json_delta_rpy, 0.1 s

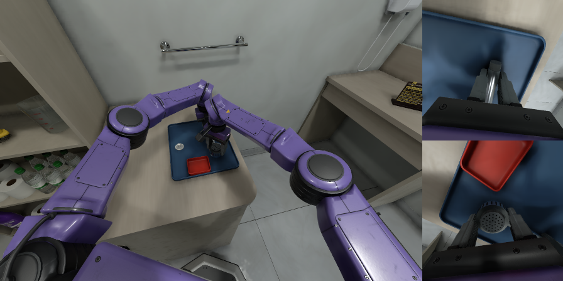R 550 119 42, 0 0 -100, 30 96 0, 59. L 680 193 23, 5 -8 -100, 49 -87 9, 24. Base. Head 16 48. Camera 126 22 566, 65 19 -74, 27 -96 0

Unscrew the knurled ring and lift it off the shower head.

{"right": {"grip": 0.79}, "left": {"grip": 0.17}}
